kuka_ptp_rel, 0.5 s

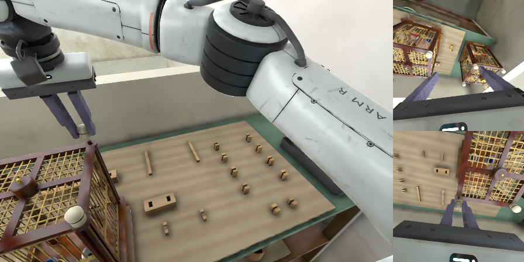R joints 110 -8 -91 50 96 -95 62, 560 56 338, 21 -2 -98, 8 100 0, 23. L joints 142 82 -89 129 102 -114 66, 340 382 430, 47 18 -87, -35 94 0, 128. Torso joints 404. Base. Head -25 37. Camera 149 -37 588, 72 -34 -60, -42 -91 0

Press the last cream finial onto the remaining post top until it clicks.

R: PTP_REL {A1 -1.04, A2 1.00, A3 0.02, A4 1.64, A5 -0.30, A6 0.65, A7 0.15}
R: GRIP(0.0)
L: PTP_REL {A1 0.00, A2 -0.05, A3 0.01, A4 0.01, A5 0.02, A6 -0.01, A7 0.05}
